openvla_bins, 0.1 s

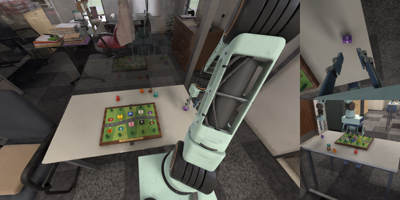R 289 39 732, -1 64 77, 100 -6 7, 46. Base. Camera 1412, 0 -64 -77

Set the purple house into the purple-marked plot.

127 124 132 129 129 129 85 128 128 128
